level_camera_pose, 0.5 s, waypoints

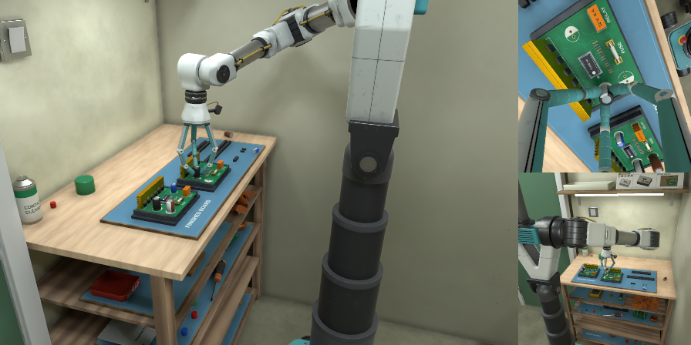R -169 511 1105, -2 100 -5, 27 -5 -96, 13, tips 0 -11 196, 13 6 198, -12 8 198. Base. Camera 567, 1 42 91, 100 -3 0
R458628526498600495527495404013t500500500i500500500m500500500 B500500500

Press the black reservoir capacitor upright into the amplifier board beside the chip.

R458630526498600495528495404049t500530486i456476474m542475475
